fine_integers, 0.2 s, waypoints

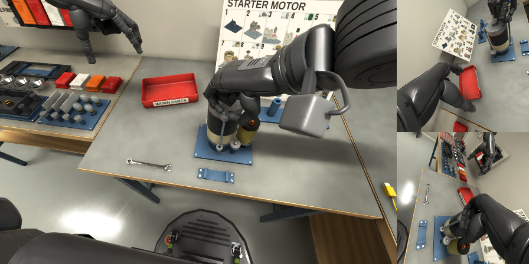R 345 4 1019, 5 10 -99, 47 87 11, 5, tips 17 31 106, 18 57 108, 6 44 68, -10 41 61, -22 40 55. L 458 277 1064, 0 -1 -100, -57 82 -1, 94, tips 15 8 124, 24 -101 125, 6 -102 125, -10 -41 66, -21 -39 59. Base. Camera 138 15 1267, 53 12 -84, 17 -98 -2
34510,445,101877,7638,30147,1667,468,1688,3102,10593,1846,5719,10805,595,4420,6816,-981,4121,6056,-2159,4048,5491,45770,27723,106437,-9369,29963,-135,9433,1490,780,12422,2402,-10143,12537,612,-10163,12513,-961,-4074,6609,-2093,-3948,5942,0,0,0

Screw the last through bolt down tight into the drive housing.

34572,646,101937,1089,31311,1866,803,1686,2965,10597,1752,6171,10805,591,4421,6922,-981,4121,6206,-2143,4045,5593,45814,27717,106417,-9372,29972,-114,9437,1495,766,12426,2391,-10089,12527,608,-10183,12511,-964,-4079,6624,-2066,-3950,5942,19,-9,-3
